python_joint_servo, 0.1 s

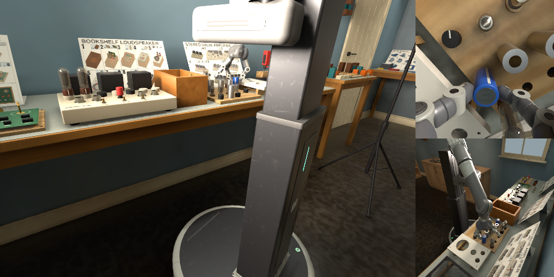R joints 71 54 23 93 -42 45 -80, 404 -476 908, 0 0 -100, 81 58 0, 27, tips 0 -25 175, 30 115 165, 0 25 178, -30 114 165. Torso joints 885. Base. Camera -289 625 1086, 57 -71 -41, -77 -64 4
arm.servo_j([1.240, 0.944, 0.405, 1.626, -0.737, 0.794, -1.398])
arm.gripper.move(0.027)
arm.move_thumb(0.000, -0.025, 0.175)
arm.move_index(0.030, 0.115, 0.165)
arm.move_middle(0.000, 0.025, 0.178)
arm.move_ring(-0.030, 0.114, 0.165)
torso.move(0.885)
base.move(0.000, 0.000, 0.000)

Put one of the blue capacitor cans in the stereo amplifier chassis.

arm.servo_j([1.251, 0.899, 0.420, 1.638, -0.726, 0.830, -1.422])
arm.gripper.move(0.013)
arm.move_thumb(0.000, -0.002, 0.167)
arm.move_index(0.030, 0.107, 0.170)
arm.move_middle(0.000, -0.010, 0.161)
arm.move_ring(-0.030, 0.106, 0.170)
